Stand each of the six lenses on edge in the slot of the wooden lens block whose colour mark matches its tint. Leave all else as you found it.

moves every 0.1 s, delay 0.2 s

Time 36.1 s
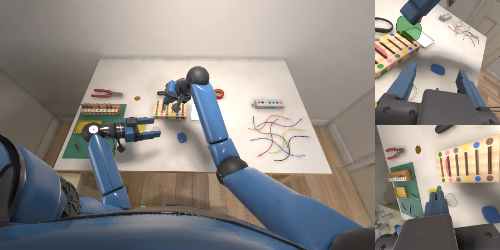C559 R478648373453584528587549502002e533631291 L470658342585540533544478413076e453653252

R477520522508506480500 L491514491494495509500
R480528517505504488500 L492513492495496508500
R485533511503502495500 L494511492496497507500
R492529505501500499500 L497509494497498505500
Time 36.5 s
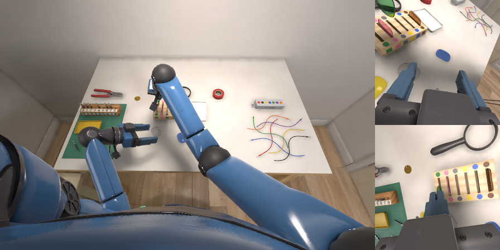C559 R468655383483590541598520497002e520621294 L466665338577554535553478418076e455653248

R498520501 L499507496
R500512500 L500504498500500501500
hold
hold
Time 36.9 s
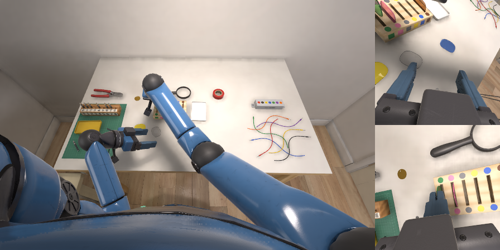C559 R465666385485589543598518497002e519620294 L464668336572560535556478420076e456653246

hold
hold
R501502500
R501504500
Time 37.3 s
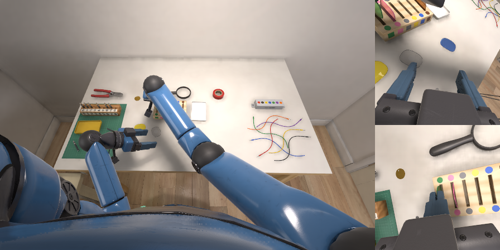C559 R465666385485589543598518497002e519620295 L464669336572560535556478420076e456653246

R500505500
R500505500
R500504500
R500505499
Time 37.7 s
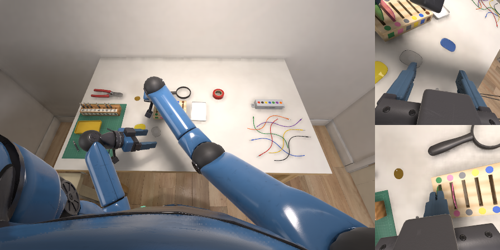C559 R465668385485589542598518497002e519620294 L464669336572560535556478420076e456653246

R500505499
R500505500
R500505500
R500505500
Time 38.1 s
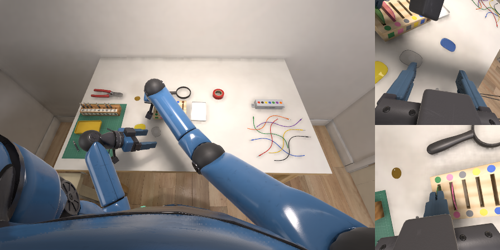C559 R465671385485589542598518497002e519620294 L464669336572560535556478420076e456653246

R500506500
R500505500
R500502500
hold
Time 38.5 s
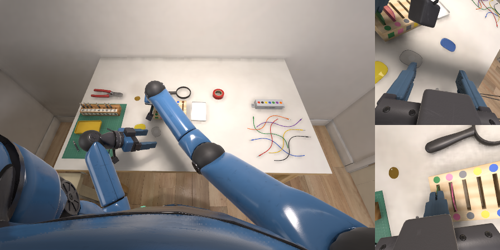C559 R465673385485589543598518497002e519620295 L464669336572560535556478420076e456653246

hold
R500502500500500500511
hold
hold
hold
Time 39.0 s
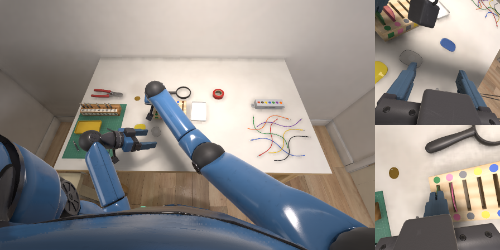C559 R465673386485589543598518497002e519620294 L464669336572560535556478420076e456653246

hold
hold
R501494499 L496498501500500501500
R503484499 L490497504500502503500
